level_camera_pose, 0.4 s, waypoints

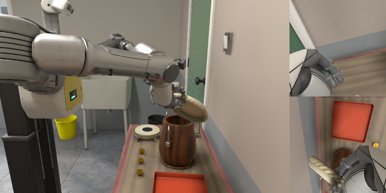R 130 209 730, 59 17 79, -10 99 -13, 4, tips 17 43 133, 25 65 134, 7 61 135, -12 47 60. L 75 388 1198, 0 94 -34, -99 -5 -16, 32, tips 15 -27 134, 25 -75 135, 6 -75 135, -11 -44 71. Base. Camera 595, 0 28 96, 100 1 0
R532552433559517579490599487004t500500500i500500500m500500500r500500500 L519597550500594466401495484032t500500500i500500500m500500500r500500500 B500500500

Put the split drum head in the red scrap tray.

R530561416577517562486598489001t499509496i500497499m499495497 L509602565500594466401494484032i501500500
